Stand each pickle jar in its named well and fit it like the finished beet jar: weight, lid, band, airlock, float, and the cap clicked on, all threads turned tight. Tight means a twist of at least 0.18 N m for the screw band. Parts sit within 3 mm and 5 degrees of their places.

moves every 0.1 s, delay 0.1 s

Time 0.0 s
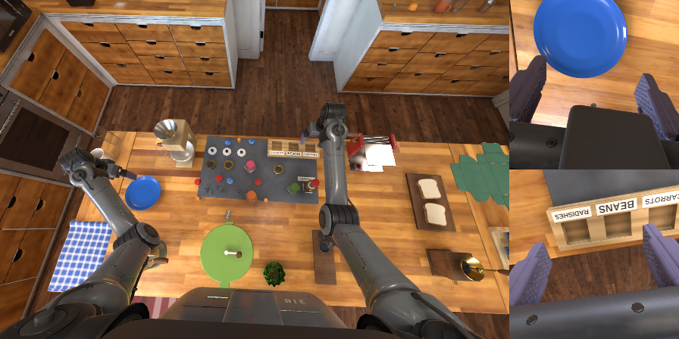C572 R567682346500600500400500502094e564635256 L347691300500600500600500498094e411641236 E502572

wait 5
Re499497504
hold
Re499496505
R499498500 L500495500501500500500
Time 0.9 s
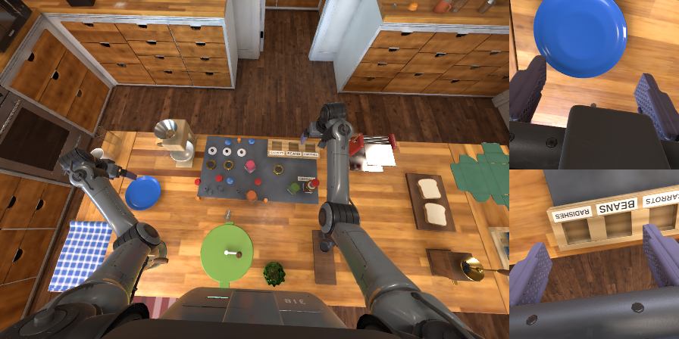C572 R567682346500600500400500502094e563634257 L347691300500600500600500498094e411641236 E502572

R500494500 L501488502503500500500
R500489500 L502476504506500500500
R500483500 L503463506510500499500
R500483501 L504453507512500499500
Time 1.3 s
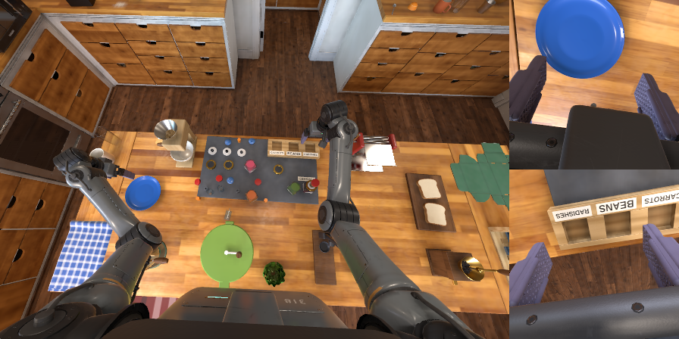C572 R567679346500600500400500502094e563633258 L348685301500600505600500498094e413642237 E502572

R500488500 L504449508513500500500
R500493499 L504448508513500500500
L504448507513500499500
L505448509514500499500
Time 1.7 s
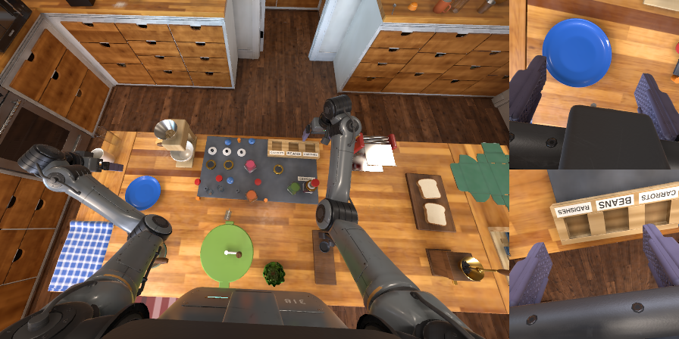C572 R567673346500600500400500502094e561633259 L349663304500597525600501498094e420641244 E502572

L507449511513500499500
L511451515512500499500
L515453519512500499500
L521457524511500499500
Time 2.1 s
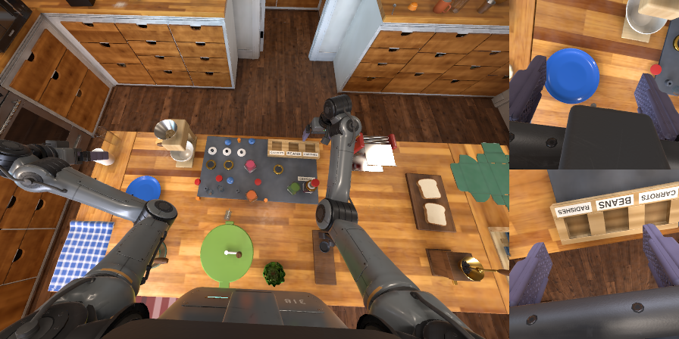C572 R567673346500600500400500502094e561633259 L353640310501590544600500498094e425635255 E502572

L525462528510500500500
L529469532508500500500
L531474534506500500500
L533477535506500500500
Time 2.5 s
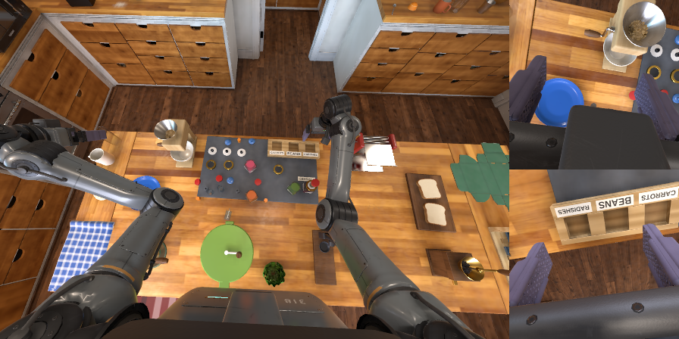C572 R567673346500600500400500502094e561633259 L363623322501582557600500499094e431631263 E502572

L533479536506500499500
L534479536506501499500
L533478536506501500500
L532480534505500500500
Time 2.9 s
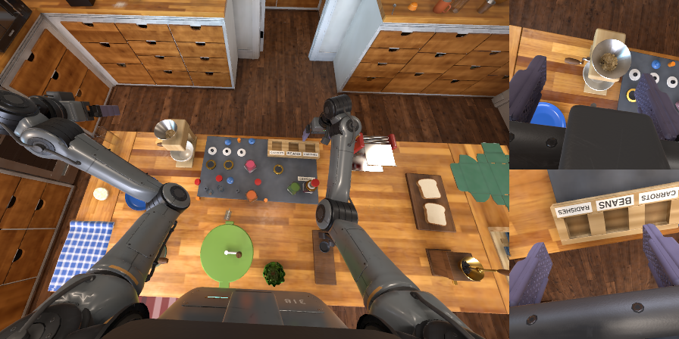C572 R567673346500600500400500502094e561633259 L380612340501576565600500498094e437628267 E502572

L531481533505500500500
L525484527505500499500
L517489518
L509494509502500500500
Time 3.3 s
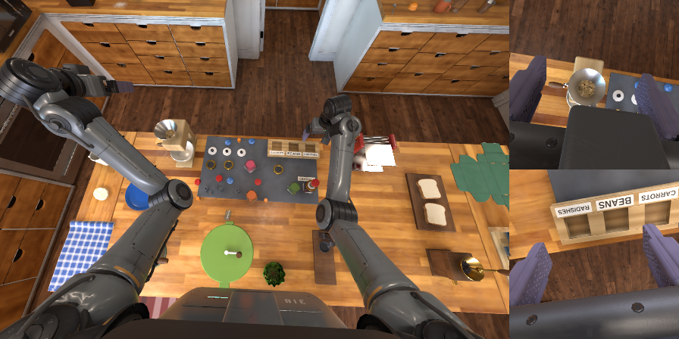C572 R567673346500600500400500502094e561633259 L391604353501572570600500498094e439626268 E502572

hold
hold
hold
hold
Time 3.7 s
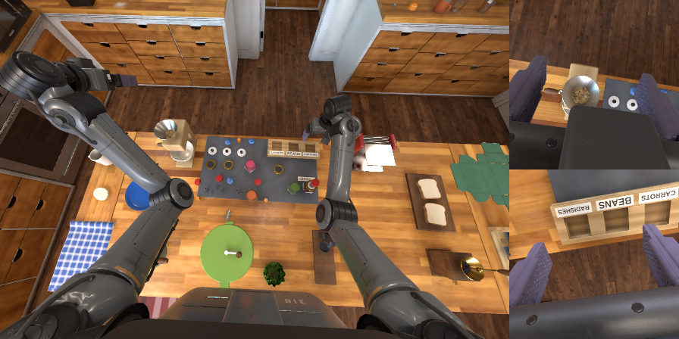C572 R567673346500600500400500502094e561633259 L393603355501571571600500498094e439626269 E502572

R499500501
R496498504501498500500
R491496510503496499500
R484493516506493499500
R478489521508491499500
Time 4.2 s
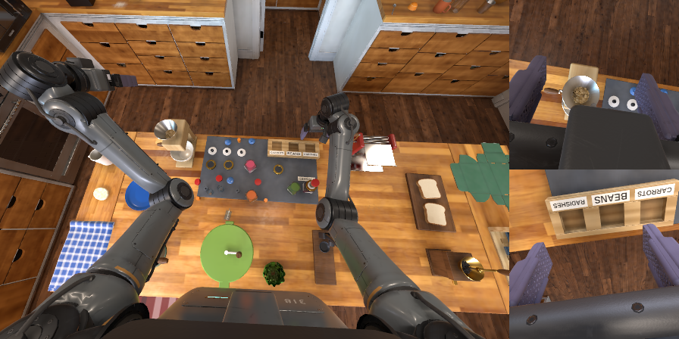C572 R563672350501600505400501496094e561631260 L393603355501570571600500498094e439626269 E502572

R470486525509488499500
R463483528511485498500
R456480531513482498500
R449478531514480498500
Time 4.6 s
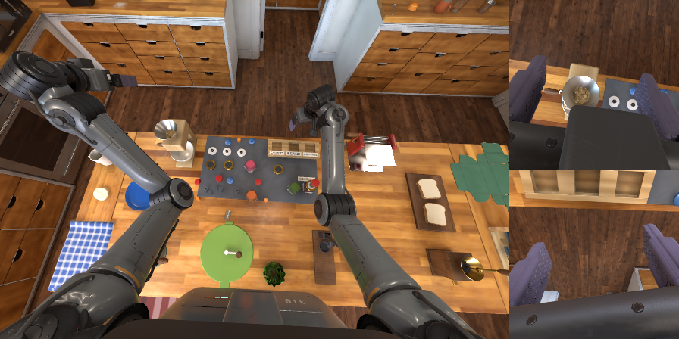C572 R549665360501598519403505477094e559629263 L393603355501570571600500498094e439626269 E502572

R442475530515478498500e494485515
R435475526515475497500e494483516
R430475522515473497500e493483515
R424476515515471498500e492482514
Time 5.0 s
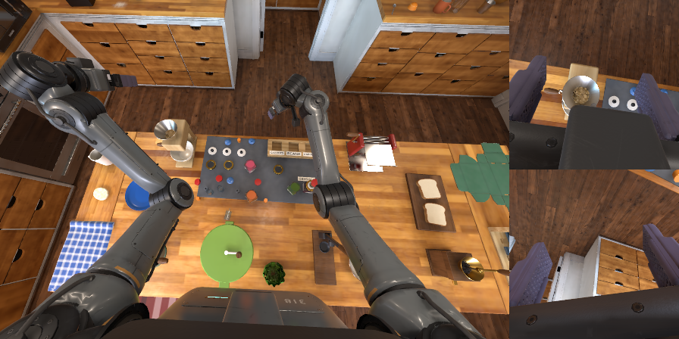C572 R522655372494592539417517447094e556622270 L393603355501570571600500498094e439626269 E502572

R423478508515470497500e492481514
R423483500514468496500e492481514
R426489491512467495500e491480513
R431495484510467494500e491478513
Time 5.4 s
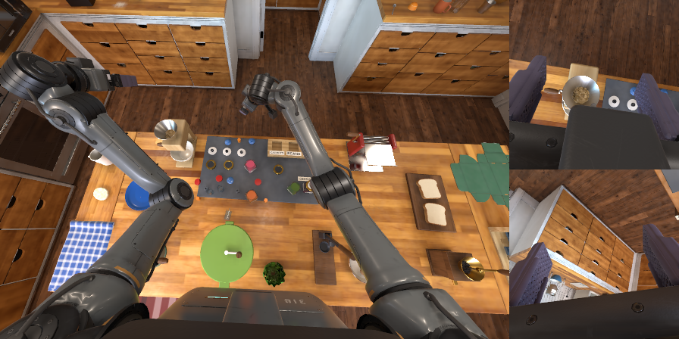C572 R488646374477582552451536421094e552613276 L393603355501571571600500498094e439626269 E502572

R438502478508467494500e491478512
R449510473505467493500e492478511
R461516470503468491500e492476511
R474520470501471490500e493477509
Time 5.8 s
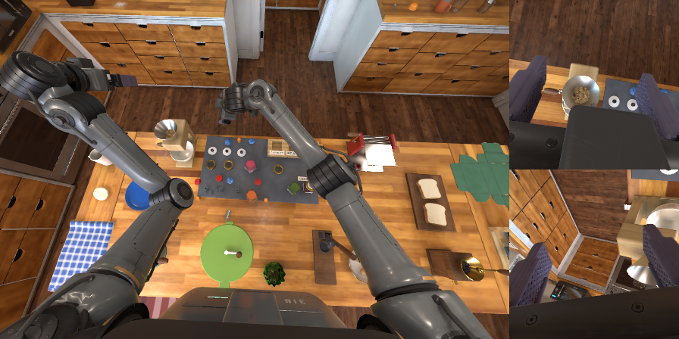C572 R463648363461580545499548412094e548604281 L393603355501571571600500498094e439626269 E502572

R487524471499473489500e493477508
R500525474498475488500e494477508
R511524478497478487500e494477507
R521522482495481487500e495478505
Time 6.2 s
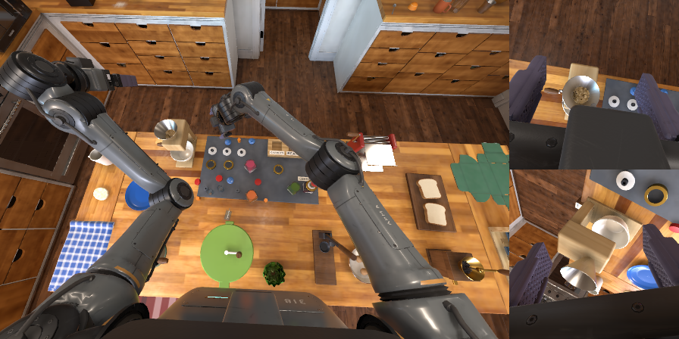C572 R459659351461588528541544420094e545594285 L393603355501571571600500498094e439626269 E502572

R529519487494484487500e494479504
R535514492494487487500e495480503
R538509495494490488500e496481504
R540505498494492489500e497483503
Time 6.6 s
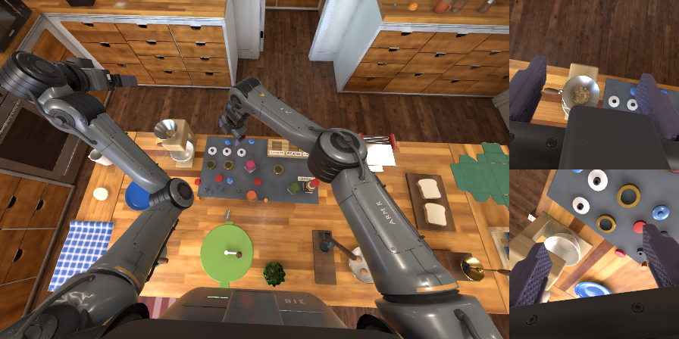C572 R473667346475596513566527430094e543585287 L393603355501571571600500498094e439626269 E502572

R540501501495495489500e496484502
R537497502495497490500e495485501
R534494503496497491500e496487501
R531492504497498493500e499488502
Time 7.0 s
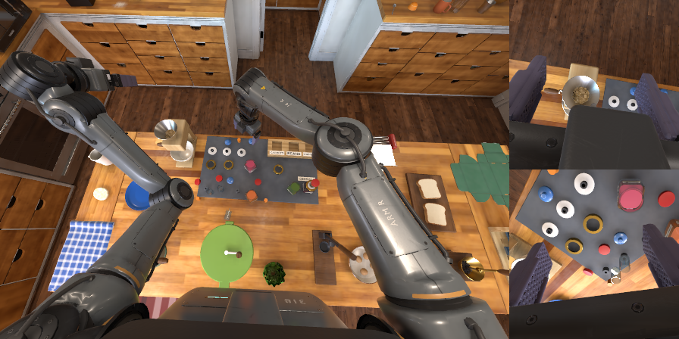C572 R490666347489599505574511434094e542577288 L393603355501571571600500498094e439626269 E502572

R527492504497500494500e498490500
R522493503497500495500e496493499
R516494502498500496500e497494499
R512495502
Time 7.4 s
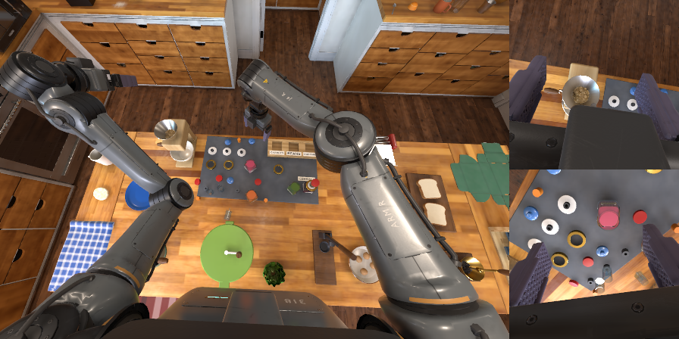C572 R502663349499600500576501434094e541572289 L393603355501571571600500498094e439625269 E502572

R506497501500500498500
R502499501500500499500
hold
hold
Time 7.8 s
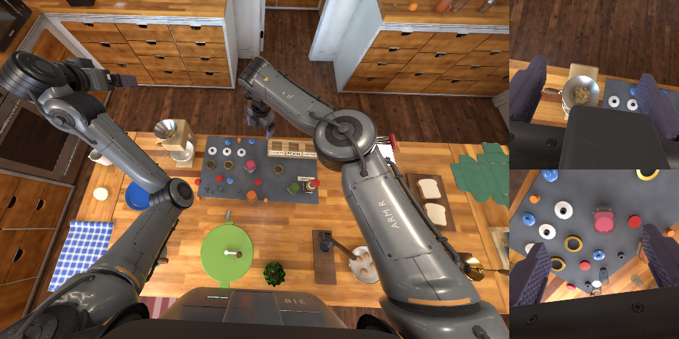C572 R504662349500600500575500434094e541572289 L393603355501570571600500498094e439626269 E502572

hold
B500500501
B500500509
B499500523
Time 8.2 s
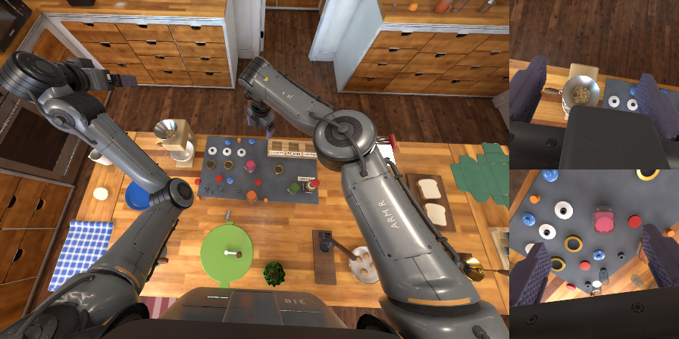C572 R503662349500600500576500435094e541572289 L392603355501571571600500499094e439626269 E502572

B499500540
B499500553
R500500500 B499500561
B498501566
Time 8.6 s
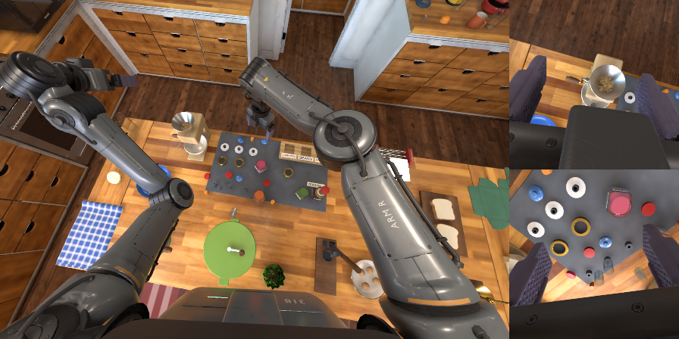C572 R498666346500600500577500436094e536576287 L387607350499570571600500501094e435629265 E502572

B498501566
B499500560
B499500550
B499500537
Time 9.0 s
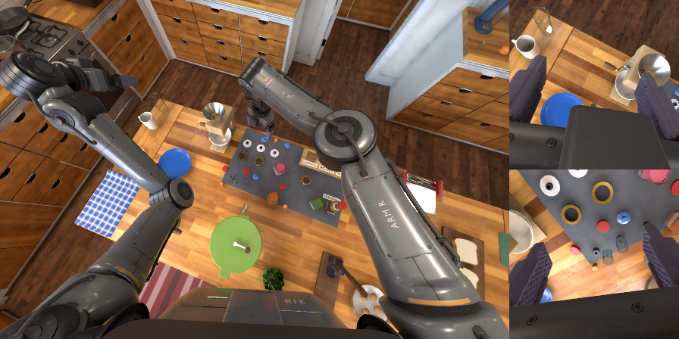C572 R498659349500600500576500434094e537569287 L387600355501570571600500498094e435623270 E502572

B499500522
hold
hold
hold
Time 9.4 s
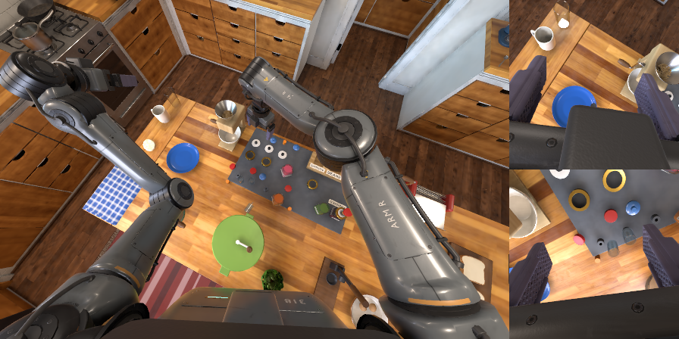C572 R505663349500600500574500432094e540572288 L394603358503570571600500495094e438626271 E502572

hold
hold
R500501500 L500501500
R500505500e500506500 L500505500e500505500
R500513500e500513500 L500512500e500513500
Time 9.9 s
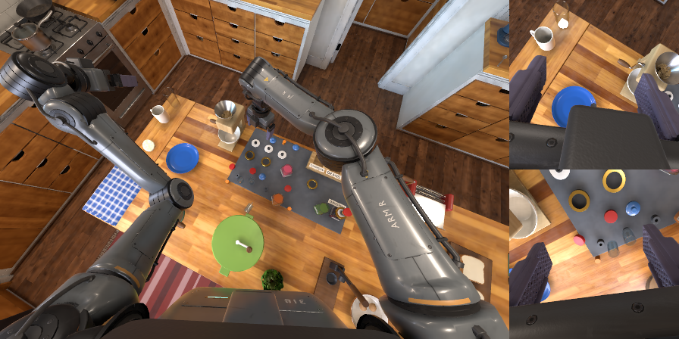C572 R504663349500600500574500432094e540572288 L394604358503570571600500496094e438626271 E502572

R500519499e500519500 L500520500e500519500
R500523500e499522500 L500524500e502522499
R500525501e498523499 L500525500e502522498
R500522500e499521500 L500522500e501521499
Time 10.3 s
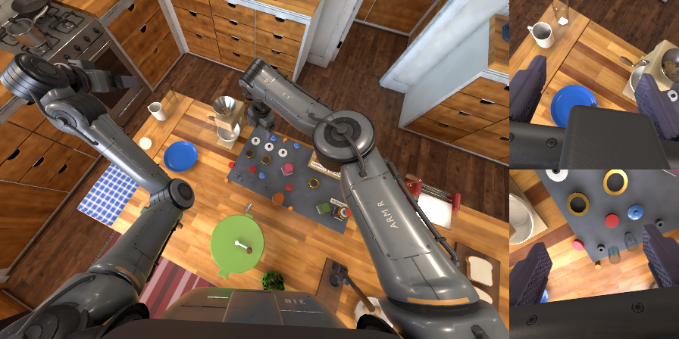C572 R506665350500600500574500433094e542572289 L395606358503571571600500496094e441626271 E502572

R500521500e500521500 L500520500e500520500
R500520500e500520500 L500520500e500520500
R499519499e500519500 L500519500e500520500
R500519500e500519500 L500519500e500520500
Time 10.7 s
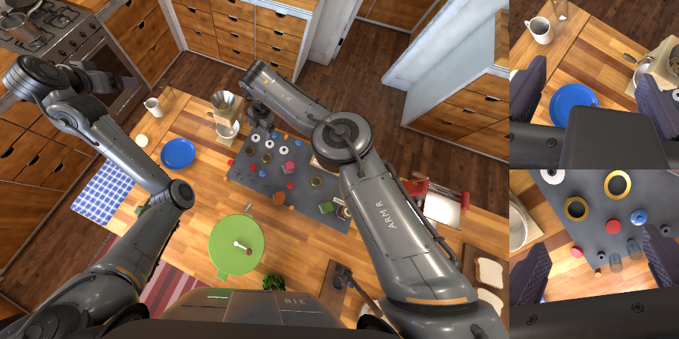C572 R503669346500600500574500433094e538577285 L392610354502571571600500497094e438630267 E502572

R500520500e500520500 L500519500e500520500
R500519500e500520500 L500519500e500520500
R500518500e501519500 L500519500e499520500
R500515500e502516501 L500515500e498518502
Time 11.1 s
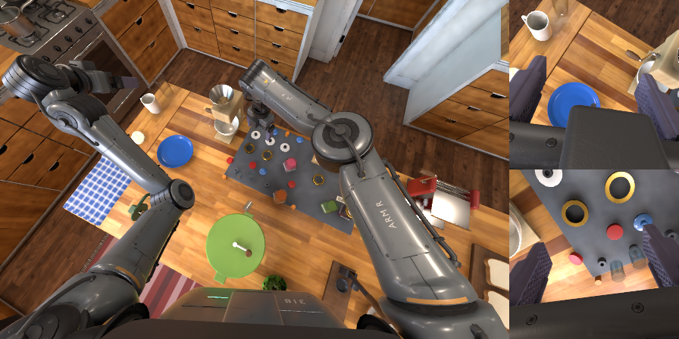C572 R508664347500600500574500433094e543572286 L397605355503570571600500496094e443625267 E502572

R500509500e502511501 L500509500e498513503
hold
hold
hold
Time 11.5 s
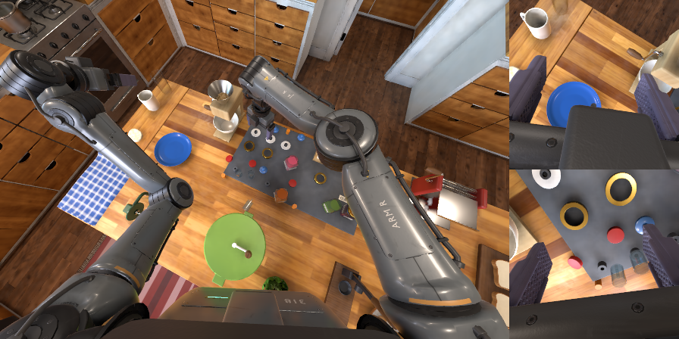C572 R505663349500600500574500433094e541573288 L394604358503570571600500496094e438627271 E502572

hold
R500501500
E493507
E471503
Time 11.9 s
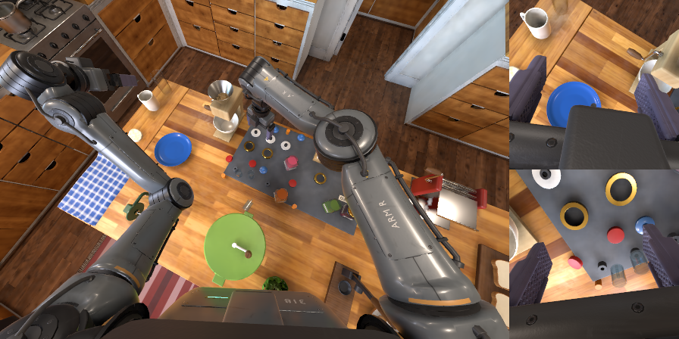C572 R505663349500600500574500433094e540573288 L394604358503570571600500496094e438627271 E502572

E440498
E417492
E412487
E430488
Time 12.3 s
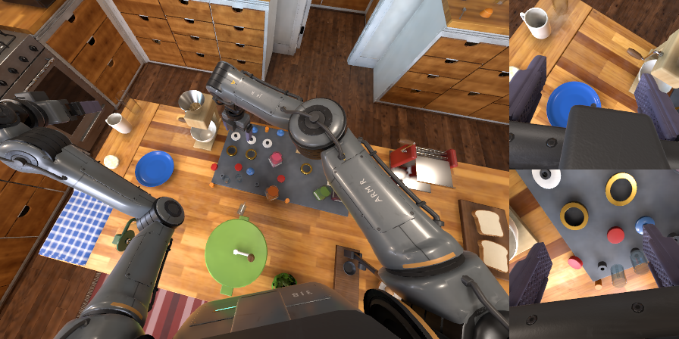C571 R485658347500600500586500449094e532568294 L374599333488571570599500516094e435622257 E488571

hold
hold
hold
hold
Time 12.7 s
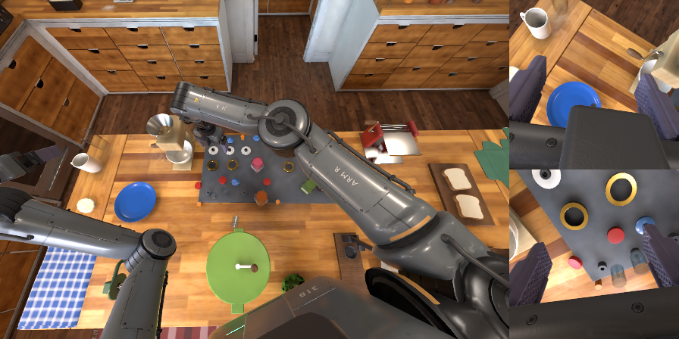C570 R458663338500600500596500471094e516572298 L354604298472571565592500539094e431626239 E477569

hold
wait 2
R505499496500502500484
R511498490500504500500
R521500482500508500500
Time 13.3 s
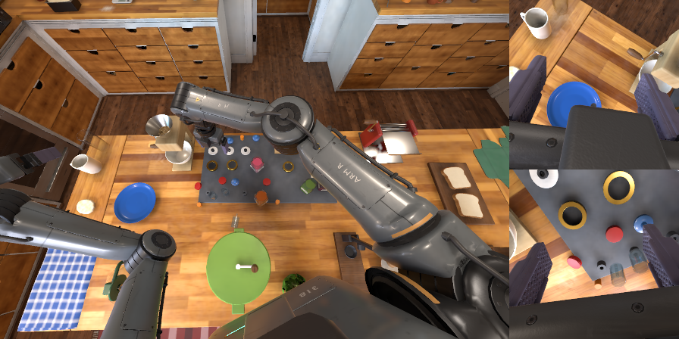C569 R459662336500600500595500469094e518572299 L353604297472571565592500540094e431626238 E477569

R528503474500511500500e545492526
R534506469500513500500e543487523
R537509465499514500500e542492518
R537511463499514500500
